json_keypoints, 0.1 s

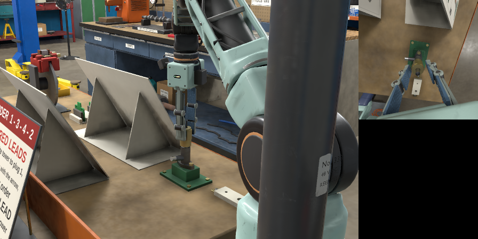R 600 -253 146, 0 0 -100, 45 -89 0, 45. Base. Camera -282 386 535, 78 -54 -32, -57 -82 0
{"arm": {"points": [599.5, -252.9, 265.5, 585.4, -224.3, 145.4, 614.8, -282.0, 145.6]}, "base": [0.0, 0.0, 0.000]}

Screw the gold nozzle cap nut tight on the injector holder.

{"arm": {"points": [599.4, -253.2, 265.9, 573.6, -234.5, 145.7, 626.5, -271.9, 146.0]}, "base": [0.0, -0.1, 0.000]}
